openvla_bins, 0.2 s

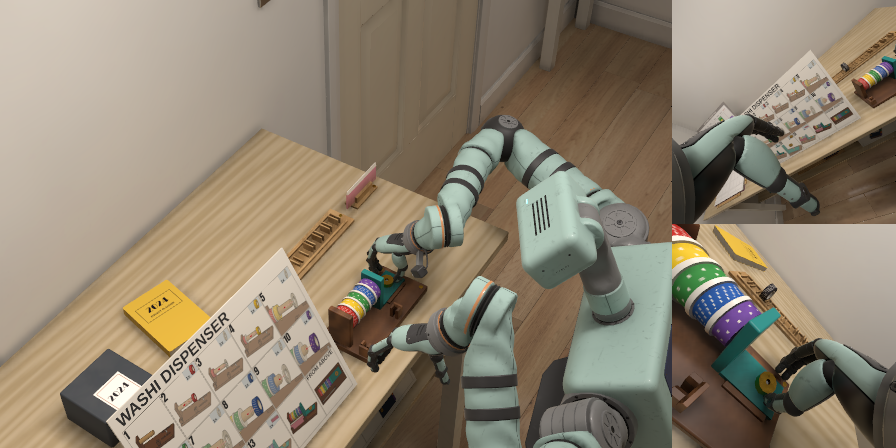R 97 93 2044, -3 69 72, -83 -41 36, 29, tips 13 18 104, 20 60 105, 5 59 106. L 107 208 1525, 2 71 70, 95 22 -24, 81, tips 13 10 103, 18 -89 104, 3 -90 105. Base. Camera 1533, -1 -71 -70

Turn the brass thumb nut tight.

118 139 117 128 128 128 89 128 128 128 128 128 128 128 128 128 128 127 128 128 128 128 255 128 128 128 128 128 128 128 128 128 128 128 128
